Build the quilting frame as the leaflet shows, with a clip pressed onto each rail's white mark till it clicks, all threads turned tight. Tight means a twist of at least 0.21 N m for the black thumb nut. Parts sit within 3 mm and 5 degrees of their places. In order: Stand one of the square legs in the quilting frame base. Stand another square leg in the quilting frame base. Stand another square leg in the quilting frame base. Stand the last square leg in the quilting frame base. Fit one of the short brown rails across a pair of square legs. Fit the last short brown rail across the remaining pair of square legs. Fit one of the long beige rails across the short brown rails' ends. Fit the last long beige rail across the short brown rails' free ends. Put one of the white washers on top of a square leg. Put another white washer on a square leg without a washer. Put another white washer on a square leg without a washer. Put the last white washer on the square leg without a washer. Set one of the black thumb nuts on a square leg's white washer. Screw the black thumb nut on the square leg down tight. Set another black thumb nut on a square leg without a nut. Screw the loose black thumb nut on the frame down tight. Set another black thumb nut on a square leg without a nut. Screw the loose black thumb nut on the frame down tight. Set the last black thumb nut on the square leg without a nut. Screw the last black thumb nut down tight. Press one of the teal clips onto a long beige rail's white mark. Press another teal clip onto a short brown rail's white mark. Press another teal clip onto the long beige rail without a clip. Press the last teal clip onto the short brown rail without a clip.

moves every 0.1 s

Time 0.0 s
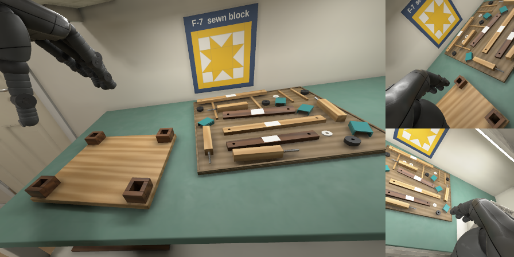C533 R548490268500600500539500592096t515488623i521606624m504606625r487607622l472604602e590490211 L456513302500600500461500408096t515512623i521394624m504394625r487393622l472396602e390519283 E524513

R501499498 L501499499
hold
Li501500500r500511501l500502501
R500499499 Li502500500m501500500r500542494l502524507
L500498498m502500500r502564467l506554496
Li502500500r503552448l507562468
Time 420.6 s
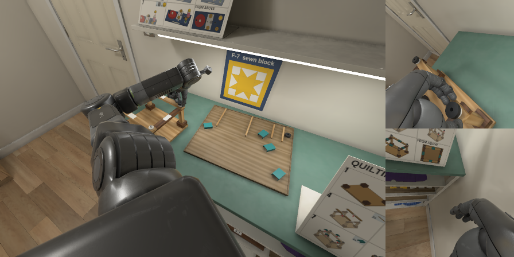C546 R607602178476597492592525529096t515488623i521606624m504606625r487607622l472604602e559559105 L486611401500600501556501417031t516476625i524430625m507430626r490460566l479461559e432577343 E562546

Lt499494500i500505500m500506500
L502499500500503500500t500494500i500505500
L502500500500508500500t500499500i500506500m500506500
L501500499500527500500t500497499i500501499m499502499
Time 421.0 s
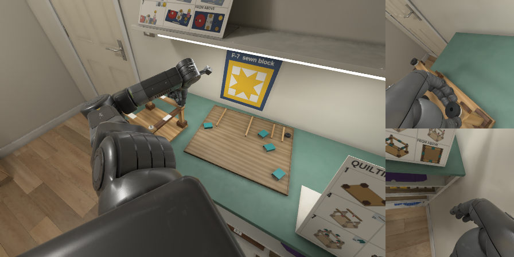C546 R607602178476597492592526529096t515488623i521606624m504606625r487607622l472604602e559559105 L486611401500600500551500414023t515473625i524435626m507435626r490459566l479461559e431578343 E562546

L501500499500547500500t501491498i499503499m499504498r500500499l500500499e476519469
L500500499500557500500t501485496i499505498m500506497r500500497l500500497
L500499500500558500500t501483495i499508498m500508497l501500497
L500499500500557499500r500500497e484506478
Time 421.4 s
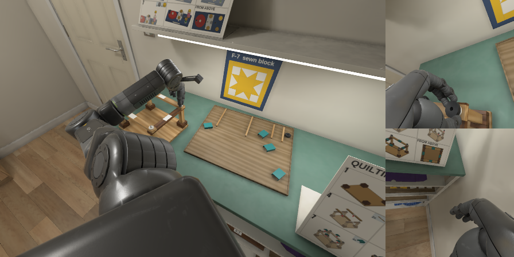C546 R607602178476597493592525529096t515488623i521606624m504606625r487607622l472604602e560559106 L486611401500600499483499401020t516470624i524435625m506435625r490460563l479461557e423585331 E562546

L501499501501557499500t500485495i498509498r500500497l501499498
L501499501501556499500l501499498
L501499501500556499500r500500497l500500498
L501499501500557500500t499485495m500508497r500500497l500500498
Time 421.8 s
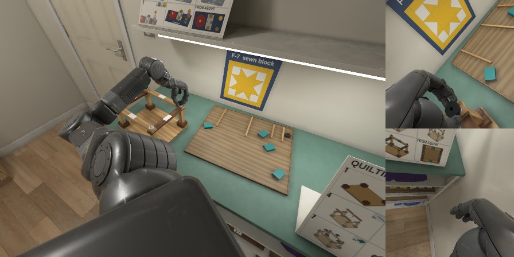C546 R607602178476597493592526529096t515488623i521606624m504606625r487607622l472604602e560559106 L486611401500600500418500442020t516470624i524435626m506436625r490460561l479460554e421583330 E562546

L501499501500558500500
L501499501500560500500r500499497l500499498
L501499501500562500500
L502499501500560500500
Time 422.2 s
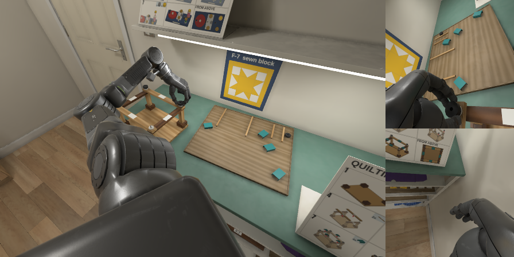C546 R607602178476597492592525529096t515488623i521606624m504606625r487607622l472604602e560559105 L486611402500600500402500521020t516471624i524436626m506436625r490459557l479459552e431574343 E562546

L502499501500557500500e536446537
L501498501500548500500r499499499l500499499
L501498501500527500500
hold
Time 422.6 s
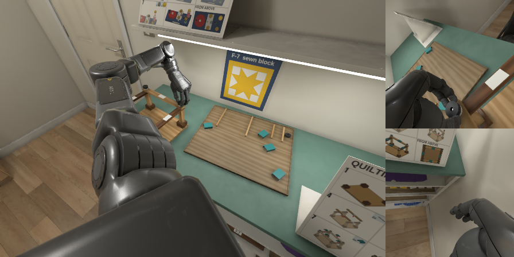C546 R607602178476597492592526529096t515488623i521606624m504606625r487607622l472604602e559559105 L486611402501600499432501573020t516470624i524436626m506436625r490458556l478459551e443556354 E562546

Lt498485495r500499499
hold
L501499500t498487497i499507498m500506498
Lt500495499i500503499m500503499
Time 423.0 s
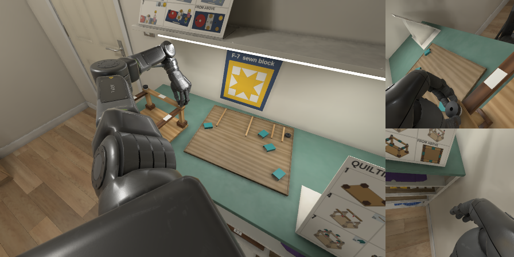C546 R607602178476597492592525529096t515488623i521606624m504606625r487607622l472604602e559559105 L486611402501600499434501575020t515470624i524436626m506436625r490457556l478458551e443556354 E562546

L502499500501498501500t501500500i500499500m500500499r500501500
L503500499502482503500t501501500m500499500
L503500498503461505500t500502500i499498500m500498500
L502499499503448505500t500502500i500498500m500498500e468549470
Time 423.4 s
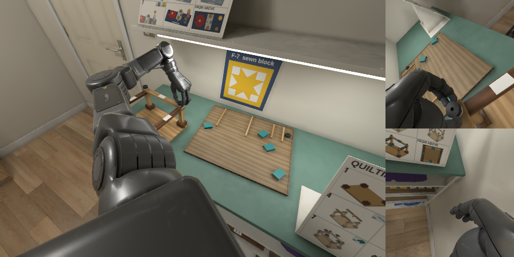C546 R607602178476597492592526529096t515488623i521606624m504606625r487607622l472604602e559559105 L486611402497600501418497557024t515473624i524434626m506434625r490458556l478458551e437566350 E562546

L501498499502444503500t500504500i500495500m500495500r500500501l500500501
L501499499500444502500i500496500r500501504l500501501
L502499500500444500500i500498500l501502505e478524471
L502499500500444500500r500501506l500501504
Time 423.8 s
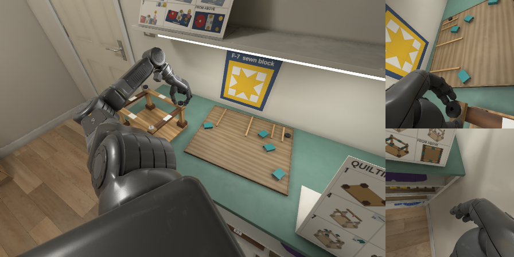C546 R607602178476597492592525529096t515488623i521606624m504606625r487607622l472604602e560559105 L486611402493600499402493482032t515477624i524429626m506430625r490459559l478459553e427579338 E562546

L501499500500444500500l500501503
L501500500500444500500r500501503l501502503
L502500500500444500500r500500502l501501503
L502500500500444500500r500500502
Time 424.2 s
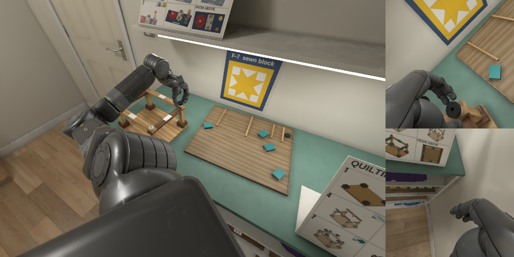C546 R607602178476597492592525529096t515488623i521606624m504606625r487607622l472604602e560559106 L486611402496600494443493418032t515477624i524430626m506429625r490460563l479462557e422583332 E562546

L501499501500444500500r500500502
L501499501500444500500r500500502l500500502e510489517
L501500500500443500500
L501500500500443501500l500500501
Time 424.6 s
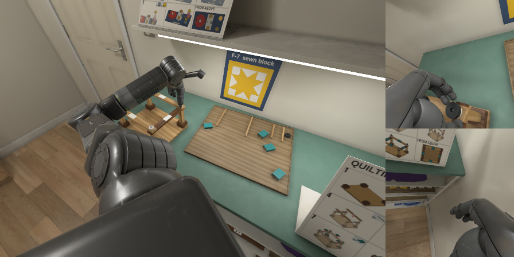C546 R607602178476597492592526529096t515488623i521606624m504606625r487607622l472604602e560559106 L486611402502600494516493402032t515477624i524430626m506429625r490460566l479461560e426580337 E562546

L500499500499445501500e525476531
L500498501499461501500
L500499501500481501500
hold
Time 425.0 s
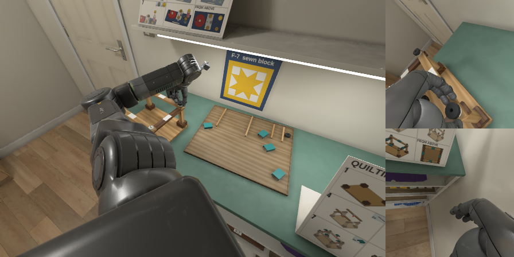C546 R607602178476597492592526529096t515488623i521606624m504606625r487607622l472604602e559559105 L486611402505600496564493424032t515477624i524430626m506429625r490460566l479461560e433573345 E562546

hold
hold
L501499500
Lt500498500i500503500m500502500
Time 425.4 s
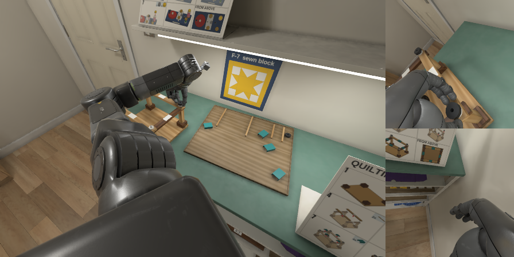C546 R607602178476597493592525529096t515488623i521606624m504606625r487607622l472604602e559559105 L486611402504600496565494424032t515477624i524430626m506429625r490460566l479461560e433573346 E562546

Lt500495500i500507500m500505500
L502500499499501500500m500505500
L502500499499503500500t500495500i500507500m500505500
L502499499500506500500t500495500i500502500m500505500
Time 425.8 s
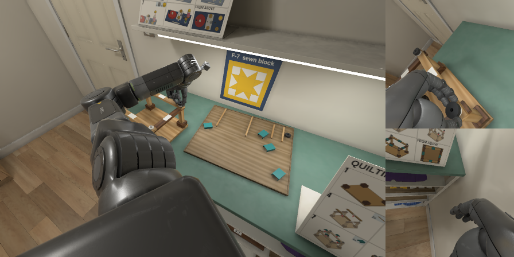C546 R607602178476597492592525529096t515488623i521606624m504606625r487607622l472604602e559559105 L486611401504600495563493423023t516473625i524436626m506434626r490460566l479461560e433573345 E562546

L502500500500522500500t500498500i500503499m500501500
L502500500500541500500t500493498i499506498m500503498r500500499l500500499e481519477
L501500499500553500500t500488496i499509497m500506497r500500497l501500497
L501500499500556500500t501484495i498510497m500507497e479517472
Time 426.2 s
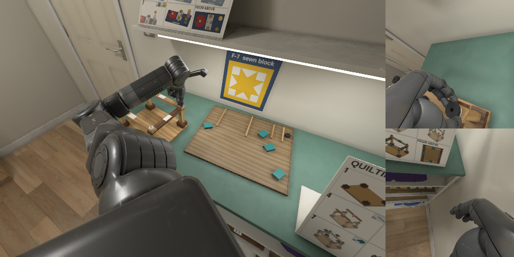C546 R607602178476597493592525529096t515488623i521606624m504606625r487607622l472604602e559559105 L486611401501600493512493401020t516472624i524437626m506435625r490460564l479461558e427580338 E562546

L501499499500556500500r500500497l501499497
L501499500500557500500r500500497l501500497
L501499500500557499500r500500497
L501499500500557499500r500500497l500500498
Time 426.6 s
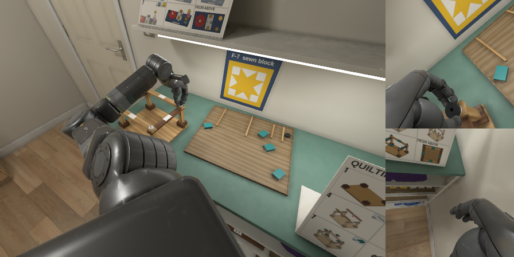C546 R607602178476597493592526529096t515488623i521606624m504606625r487607622l472604602e559559105 L486611401496600494447492416020t516471624i524436626m506436625r490460561l480461555e422583332 E562546

L501499500500556499500
L501499501500557499500r500499497l500499498
L502499500500556499500e514482523
L502499500500556500500
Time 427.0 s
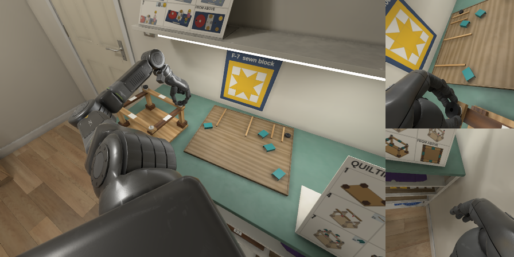C546 R607603178476597493592525529096t515488623i521606624m504606625r487607622l472604602e560559105 L486611401493600499401493488020t516471624i524437626m506436625r491459558l479460552e426579337 E562546

L502499500500556500500r499499498l500499499
L501499500500557500500
L501499500500557500500
L501499501500555500500t500485496r500498499l500499499
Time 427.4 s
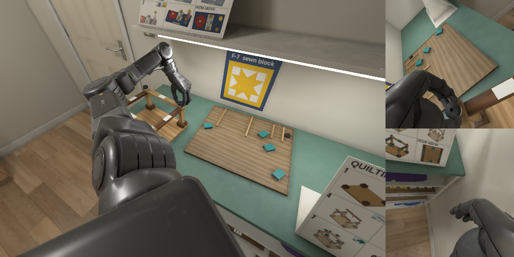C546 R607603178476597492592526529096t515488623i521606624m504606625r487607622l472604602e560559105 L486611401495600504422494562020t516471624i524437626m506436625r490459557l479459552e436567349 E562546

L501498501500538500500
L501498501500517501500
hold
hold
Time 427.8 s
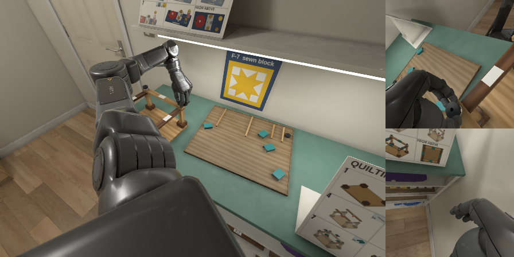C546 R607603178476597492592525529096t515488623i521606624m504606625r487607622l472604602e559559105 L486611402496600505439494579020t516471624i524436626m506436625r490457556l478458551e442557354 E562546

L501499500500500500500
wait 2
L502499500500499500500t499491498i499506499m500504499
L502499500500495500500t500499500i500501500m500501500
L502499500500477501500t500501500i500499500m500499500e484522488
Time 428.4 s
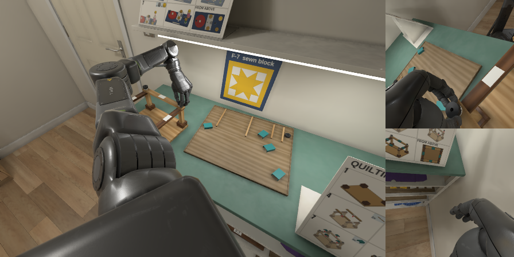C546 R607603178476597492592525529096t515488623i521606624m504606625r487607622l472604602e559559105 L486611402496600505437494577021t516472625i524436626m506435625r490457556l478458551e442558354 E562546

L502499499500458501500t500501500i500498500m500498500
L501500500500447500500t500501500i500498500m500497500e469543472
L502499500501444500500t500502500i500497500m500497500
L501499500500444500500t500504500i500495500m500496500r500501502l500501502
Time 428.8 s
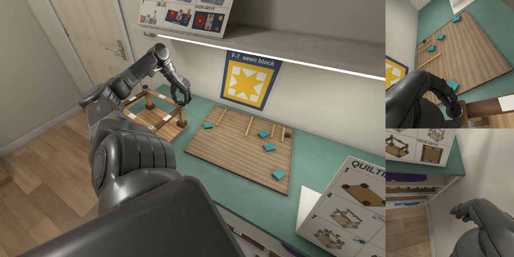C546 R607602178476597492592525529096t515488623i521606624m504606625r487607622l472604602e559559105 L486611402493600501403493522026t516474625i524433626m506432625r490457556l478458551e431573344 E562546

L502499500500444500500t500503500i499496499r500501504l500501503
L502500500500444500500r500503505l501503504e480518473
L502499500500445500500r500501506l501502505
L501499500500444500500r500500504l500500503
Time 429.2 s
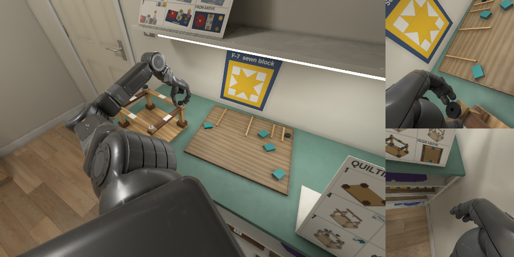C546 R607602178476597492592525529096t515488623i521606624m504606625r487607622l472604602e560559105 L486611402494600496415493447032t516477625i523429625m506429625r490460561l479461555e423581334 E562546

L501499500500444500500t499500500r500499503l500500503
L502500500500444500500r500500502
L501500500500444500500r500500502l500500502
L501499501500443500500e510490516
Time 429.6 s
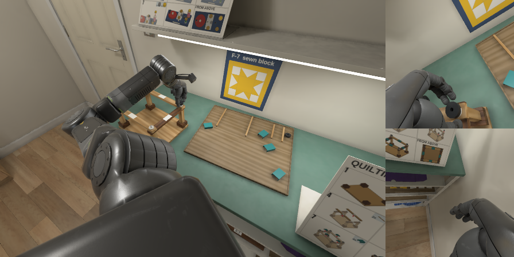C546 R607602178476597492592525529096t515488623i521606624m504606625r487607622l472604602e560559106 L486611402499600493476493403032t515477625i523429625m506429625r490459565l478461558e423582333 E562546

L501499501500443500500r500501501
L501500500500444501500r500501501l501500501
L500500500499448501500
L500499500499466501500e516482520
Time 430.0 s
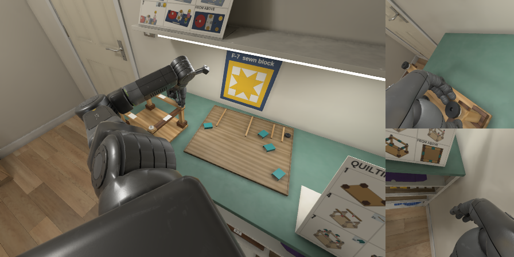C546 R607603178476597492592526529096t515488623i521606624m504606625r487607622l472604602e559559105 L486611402505600495551493414032t515477625i523429625m506429625r490460566l479461560e430576343 E562546

L500499500500486501500
L500499500500497501500
hold
hold
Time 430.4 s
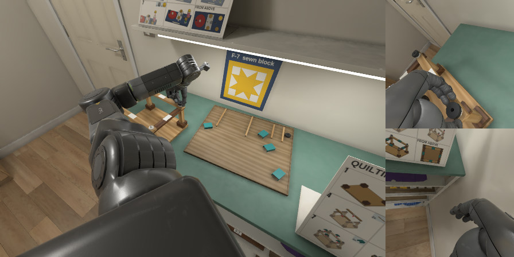C546 R607602178476597492592525529096t515488623i521606624m504606625r487607622l472604602e559559105 L486611402505600496561494421032t515477625i523429625m506429625r490460566l479461560e432573345 E562546

hold
L502500500499501500500t500496500i500502500m500503500
L502500500499502500500t500494500i500504500m500505500
L502500500500503500500t500494500i500504500m500505500
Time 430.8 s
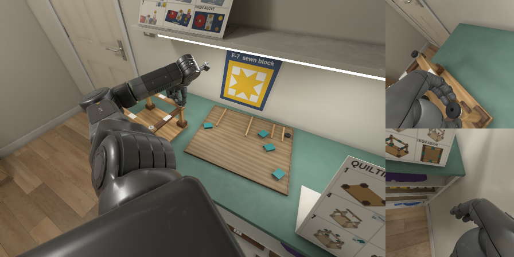C546 R607602178476597492592526529096t515488623i521606624m504606625r487607622l472604602e559559105 L486611402504600495560493421027t515474625i523431625m506432625r490460566l479461560e432573345 E562546

L501500499500508500500t500495500i500504500m500505500
L501501499500527500500t500500499i500504500m500501500
L502501500500547500500i500505500e479520474
L501501500500558500500t500493498i500502499m500503498r500500499l500500499
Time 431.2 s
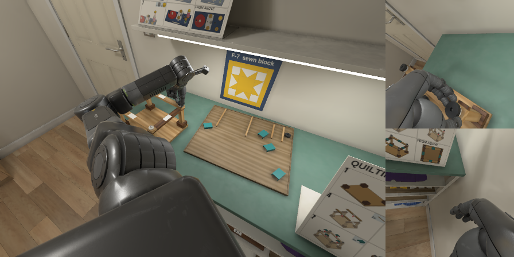C546 R607602178476597492592526529096t515488623i521606624m504606625r487607622l472604602e559559105 L486611401502600493530493405024t515473624i523434626m506434626r490460566l479461560e427578339 E562546

L501499500500561500500t501487497i500504498m500506497r500500497l500500497
L501499500500561500500t501482496i499506498m500508497e485508480
L501499500501559499500t501484496i499508498r500500497
L502499500501558499500t500485496r500500497l501500498
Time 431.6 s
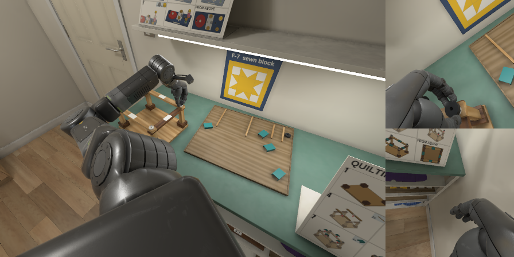C546 R607602178476597493592525529096t515488623i521606624m504606625r487607622l472604602e560559106 L486611401496600493449492414020t516470624i524434625m506434625r490460563l479461557e422582332 E562546

L502499501500557499500m500508497r500500497l501499498
L502499501500558500500r500500497l501499498
L501499501500560500500r500500497l500500498
L501499500500561499500
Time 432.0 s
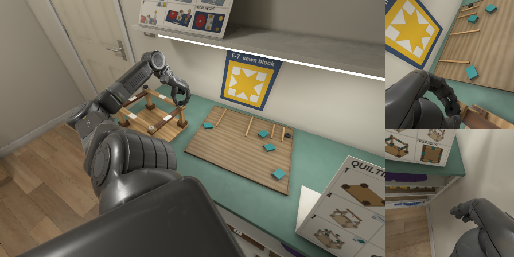C546 R607602178476597493592525529096t515488623i521606624m504606625r487607622l472604602e560559105 L486611402493600497406492468020t516470624i524435625m506435625r490460560l479460555e426578338 E562546

L502499500500561499500r500499497l500500498
L502499500500562500500e529461533
L501498500500559500500
L501498500500541500500r499499499l500499499
